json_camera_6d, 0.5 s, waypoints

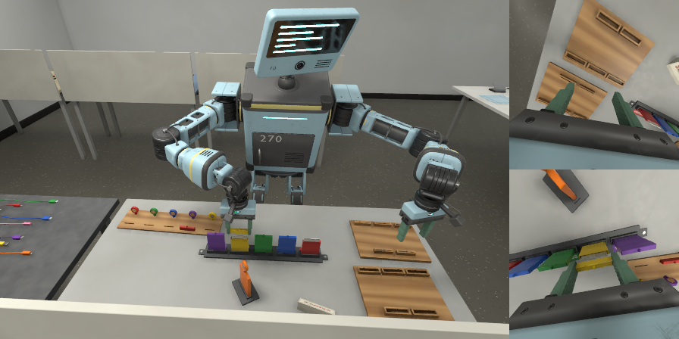R -54 210 939, -1 84 55, -100 -3 3, 61. L 481 200 831, -1 84 55, -98 11 -19, 70. Base. Camera 816, 1 -83 -55
{"right": {"position": [-0.054, 0.210, 0.939], "rotation": [-0.045, 0.547, -0.836, -0.999, -0.030, 0.035], "gripper": 0.061}, "left": {"position": [0.481, 0.200, 0.831], "rotation": [0.221, 0.537, -0.814, -0.975, 0.114, -0.189], "gripper": 0.070}, "base": [0.000, 0.000, 0.000]}

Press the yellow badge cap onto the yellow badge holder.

{"right": {"position": [-0.053, 0.215, 0.941], "rotation": [-0.046, 0.546, -0.837, -0.999, -0.030, 0.035], "gripper": 0.052}, "left": {"position": [0.481, 0.200, 0.831], "rotation": [0.222, 0.538, -0.813, -0.975, 0.114, -0.190], "gripper": 0.070}, "base": [0.000, 0.000, 0.000]}
